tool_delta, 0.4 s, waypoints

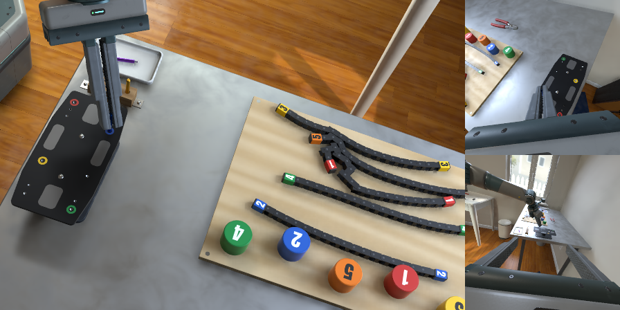R -464 597 703, 87 30 -40, -38 -12 -92, 128. L -25 758 527, 22 82 -53, -93 1 -37, 4. Camera 839, 16 83 53, 98 -19 0

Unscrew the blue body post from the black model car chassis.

R500499500 L501501498524500463496
